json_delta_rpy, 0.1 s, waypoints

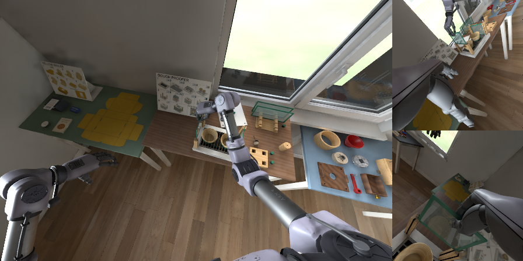R 602 -165 1148, 7 13 -99, 45 88 15, 0, tips 15 40 123, 21 53 125, 5 51 125, -12 43 56, -28 40 51. L 435 339 1214, 0 0 -100, -50 87 0, 96, tips 15 12 123, 26 -105 124, 5 -106 125, -16 -106 122, -40 -102 103. Base. Head -17 63. Camera 220 -19 1802, 43 -13 -89, -30 -95 0

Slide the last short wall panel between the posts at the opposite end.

{"right": {"position": {"x": 0.1, "y": -0.1, "z": -44.6}, "thumb": {"thumb_x": 6.9, "thumb_y": 40.1, "thumb_z": -24.1}, "index": {"index_x": -2.0, "index_y": -24.8, "index_z": -13.2}, "middle": {"middle_x": 0.0, "middle_y": -20.3, "middle_z": -14.2}, "ring": {"ring_x": 0.1, "ring_y": 0.1, "ring_z": 0.0}, "little": {"little_x": 0.2, "little_y": 0.1, "little_z": 0.0}}, "left": {"position": {"x": 0.1, "y": 0.5, "z": 0.0}, "rotation": {"roll": 0.2, "pitch": 0.0, "yaw": 0.1}, "thumb": {"thumb_x": 0.0, "thumb_y": -0.1, "thumb_z": 0.0}, "index": {"index_x": 0.0, "index_y": 0.1, "index_z": 0.0}, "middle": {"middle_x": 0.0, "middle_y": 0.1, "middle_z": 0.0}}, "base": {"forward": 0.0, "left": -0.1, "turn_left": 0.0}, "head": {"pan": 0.2, "tilt": 0.0}}
